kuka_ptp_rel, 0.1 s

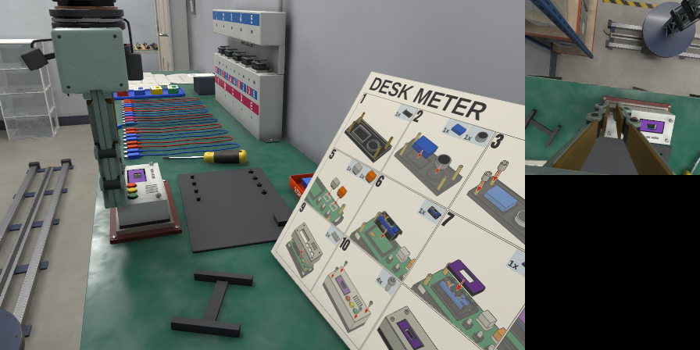R joints -14 39 111 0 30 144, 730 173 79, 0 0 -100, -77 64 0, 15. Torso joints 146. Base. Camera 1214 -178 346, -48 79 -40, 85 52 1

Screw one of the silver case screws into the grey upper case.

PTP_REL {A1 0.13, A2 0.04, A3 -0.22, A4 0.02, A5 0.16, A6 -8.78}
